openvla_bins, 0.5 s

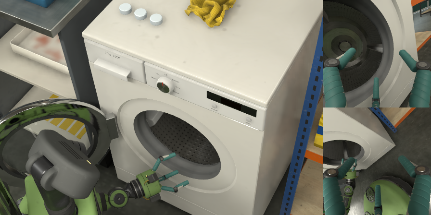R 186 394 1507, 24 -19 95, 82 56 -9, 102. L 64 205 1796, 90 -38 20, 42 65 -64, 102. Camera 1940, -7 -63 -77

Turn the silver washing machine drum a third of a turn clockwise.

128 128 128 128 128 128 255 127 129 127 128 128 128 255
